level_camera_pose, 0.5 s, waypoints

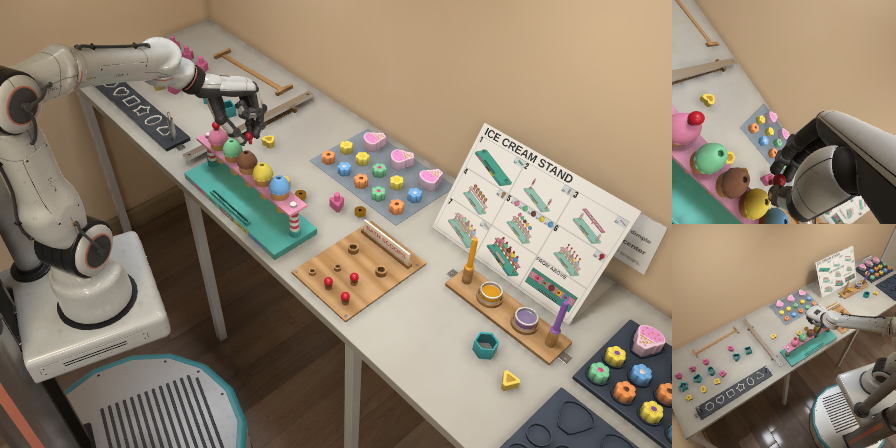R -222 960 1288, 31 93 -18, 69 -9 71, 13, tips 21 47 177, 34 81 178, 9 81 178, -14 59 84, -31 58 76. Base. Camera 1204, 0 70 71, 100 0 0
R445740572531593482569491571013t500500500i500500500m500500500r500500500l500500500 B500500500

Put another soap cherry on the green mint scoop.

R430746588531593480574489566000t502506498i499498500m500497499r500500499l501500500
